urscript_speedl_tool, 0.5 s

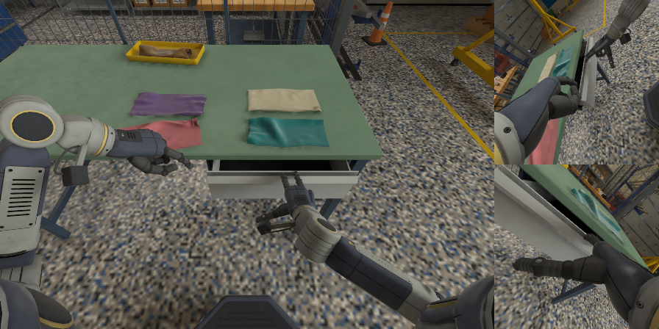R 124 605 310, 1 97 24, 0 -24 97, 71, tips 107 0 79, 29 141 99, 5 33 82, -14 144 98, -26 55 111. L -195 411 292, 5 100 2, -86 6 -50, 0, tips 33 -78 95, 28 -110 121, 6 -40 64, -10 -38 59, -22 -37 54. Base. Head 0 52. Camera 1374, 0 79 61, 100 0 0

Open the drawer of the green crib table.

speedl(in_tool([0.000, -0.054, -0.017, 0.08, 0.00, 0.00]), a=5) # right
rq_move(106) # right
set_thumb([0.000, 0.000, 0.000]) # right
set_index([-0.002, 0.000, 0.000]) # right
set_middle([0.000, 0.000, 0.000]) # right
set_ring([0.000, -0.003, 0.001]) # right
set_little([-0.002, 0.007, 0.002]) # right
speedl(in_tool([0.000, 0.000, 0.000, 0.00, 0.00, 0.00]), a=5) # left
rq_move(255) # left
set_thumb([0.000, 0.000, 0.000]) # left
set_index([0.000, 0.000, 0.000]) # left
set_middle([0.000, 0.000, 0.000]) # left
set_ring([0.000, 0.000, 0.000]) # left
set_little([0.000, 0.000, 0.000]) # left
set_base([0.000, 0.000, 0.000])
set_head([0.00, 0.00])
